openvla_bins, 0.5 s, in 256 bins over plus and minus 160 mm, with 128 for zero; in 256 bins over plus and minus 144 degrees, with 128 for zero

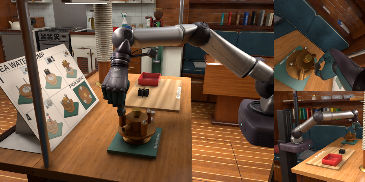R -50 60 734, -1 93 37, -15 36 -92, 10, tips 14 29 124, 15 63 126, 7 45 62, -10 42 56, -22 41 51. Base. Camera 432, 1 -93 -36

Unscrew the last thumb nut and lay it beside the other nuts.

128 128 127 128 106 119 26 126 115 131 126 143 133 128 128 128 128 128 128 128 128 128 128 128 128
